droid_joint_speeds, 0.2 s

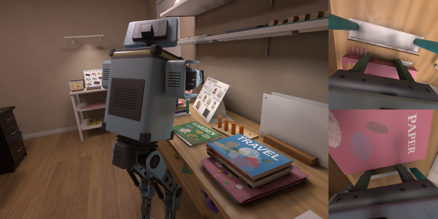R joints 101 -13 -96 61 87 -85 20, 458 129 84, -3 -5 -100, 82 -57 0, 70. L joints 94 41 -80 74 76 -87 -92, 586 314 86, 3 4 -100, 82 -57 0, 71. Torso joints 465. Base. Camera -751 -722 535, 75 58 -31, 59 -80 -7

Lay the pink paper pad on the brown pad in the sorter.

[-0.06, 0.02, -0.03, 0.02, -0.04, 0.04, 0.00, 0.36, -0.04, -0.03, 0.00, -0.10, -0.02, 0.05, -0.07, 0.36, 0.000, 0.000, 0.000, 0.00]
